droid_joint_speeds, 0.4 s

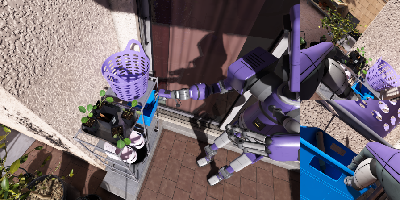R joints -9 23 21 110 -20 -42 54, 373 -505 891, 37 -34 -87, 63 -59 50, 0, tips 15 39 124, 21 53 126, 4 54 125, -13 55 122. L joints 110 41 -31 109 99 -90 101, 367 50 1481, -13 -87 -48, -98 4 19, 96, tips 15 12 123, 21 -106 124, 4 -106 125, -13 -107 122. Torso joints 512. Camera 654 128 1826, -20 -56 -80, -92 40 -5

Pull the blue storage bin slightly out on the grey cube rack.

[-0.03, -0.24, 0.00, 0.17, -0.24, -0.14, 0.02, 1.00, 0.000, 0.000, 0.000, 0.000, 0.000, 0.000, 0.000, 0.000, 0.000, 0.000, 0.000, 0.000, 0.00, 0.00, 0.00, 0.00, 0.00, 0.00, 0.00, 0.00, 0.000, 0.000, 0.000, 0.000, 0.000, 0.000, 0.000, 0.000, 0.000, 0.000, 0.000, 0.000, 0.000]
